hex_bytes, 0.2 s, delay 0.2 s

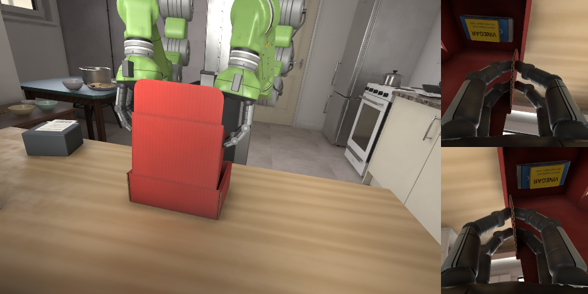R -165 177 486, 5 97 -24, 97 -11 -22, 0, tips 19 -9 145, 18 3 144, -18 4 146, -18 -8 145. L 23 178 448, -15 97 -19, 98 12 -18, 0, tips 19 5 145, 18 -7 145, -18 -7 146, -18 5 145. Base. Camera 1103, 3 40 92, 100 -9 0

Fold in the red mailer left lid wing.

8C37E385184160E7B5FFE8008008008008008008008008008008008008C481F8547CE613857FFF800800800800800800800800800800800800800800800
